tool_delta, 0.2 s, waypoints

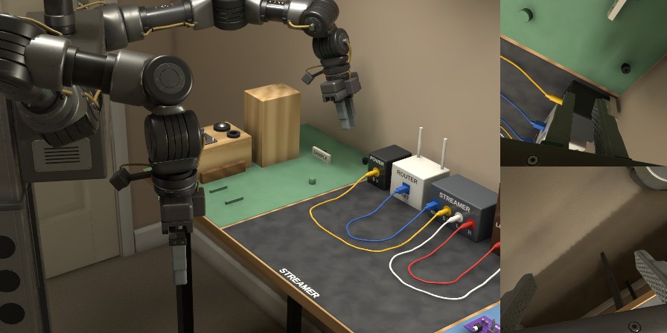R -113 710 1124, 0 100 0, -13 0 99, 110. L 254 840 1965, 24 95 -20, 62 1 79, 21. Camera 1782, 0 44 90, 100 0 0

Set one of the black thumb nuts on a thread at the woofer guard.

R500500500 L514561559478491444500
